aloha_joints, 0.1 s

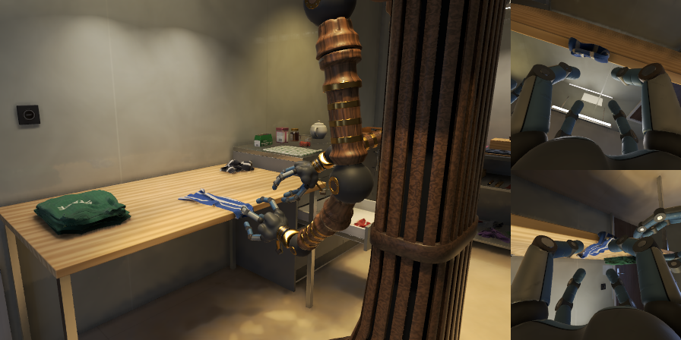R joints -92 -50 37 114 -13 -30 9, 533 -131 880, 67 42 -61, -1 83 56, 70, tips 0 -44 179, 45 0 179, 0 45 179, -45 0 179. L joints -7 -16 -18 65 18 50 -49, 526 52 823, 98 -16 12, 19 49 -85, 84, tips 0 52 179, 52 0 179, 0 -52 179, -52 0 179. Torso joints 550. Base. Camera -447 1040 1319, 68 -70 -22, -72 -70 0
[-0.123, -0.276, -0.309, 1.131, 0.317, 0.879, -0.860, 0.43, 0.000, 0.052, 0.179, 0.052, 0.000, 0.179, 0.000, -0.052, 0.179, -0.052, 0.000, 0.179, -1.612, -0.866, 0.644, 1.983, -0.235, -0.525, 0.153, 0.36, 0.000, -0.044, 0.179, 0.045, 0.000, 0.179, 0.000, 0.045, 0.179, -0.045, 0.000, 0.179, 0.550, 0.000, 0.000, 0.000]

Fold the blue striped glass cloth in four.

[-0.091, -0.265, -0.341, 1.091, 0.335, 0.904, -0.934, 0.43, 0.000, 0.052, 0.179, 0.051, 0.000, 0.179, 0.000, -0.052, 0.179, -0.051, 0.000, 0.179, -1.612, -0.866, 0.644, 1.983, -0.235, -0.525, 0.153, 0.36, 0.000, -0.044, 0.179, 0.044, 0.000, 0.179, 0.000, 0.044, 0.179, -0.044, 0.000, 0.179, 0.549, 0.000, 0.000, 0.000]
